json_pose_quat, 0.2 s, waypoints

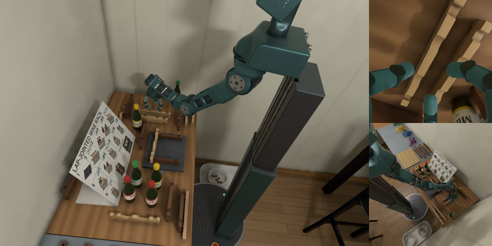R 533 -254 88, 2 2 -100, -15 99 1, 47, tips 0 -32 153, 27 16 153, -27 16 152. Base. Camera 136 739 1026, 13 -69 -71, -95 -28 10
{"arm": {"position": [0.533, -0.254, 0.088], "rotation": [0.010, -0.074, 0.997, 0.007], "gripper": 0.047, "thumb": [0.000, -0.032, 0.153], "index": [0.027, 0.016, 0.153], "middle": [-0.027, 0.016, 0.152]}, "base": [0.000, 0.000, 0.000]}

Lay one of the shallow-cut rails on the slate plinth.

{"arm": {"position": [0.533, -0.255, 0.079], "rotation": [0.000, -0.105, 0.994, -0.001], "gripper": 0.048, "middle": [-0.028, 0.016, 0.152]}}
